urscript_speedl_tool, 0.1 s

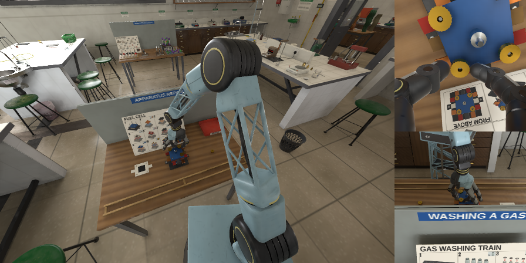R -130 750 572, 0 100 0, -100 0 2, 26, tips 0 -26 175, 30 102 173, 0 23 177, -30 102 173. Camera 1643, 0 73 69, 100 0 0

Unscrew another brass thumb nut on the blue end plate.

speedl(in_tool([0.005, 0.000, -0.002, -0.01, 0.00, 1.88]), a=5)
rq_move(210)
set_thumb([0.000, 0.000, 0.000])
set_index([0.000, 0.061, -0.041])
set_middle([0.000, 0.000, 0.000])
set_ring([0.000, 0.067, -0.038])
